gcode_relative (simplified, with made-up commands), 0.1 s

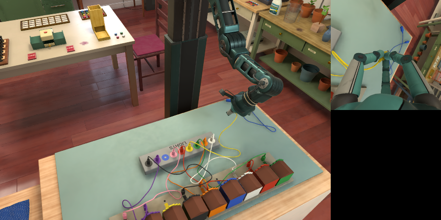R 472 -44 993, -50 27 -82, -3 94 33, 4, tips 0 -14 152, 3 2 150, -12 7 152. Base. Camera 1037 -615 1708, -66 28 -70, 39 92 0

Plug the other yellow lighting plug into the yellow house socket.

G91 G1 X14.3 Y-14.9 Z8.7 A-1.7 B-3.7 C-0.4 S0.0
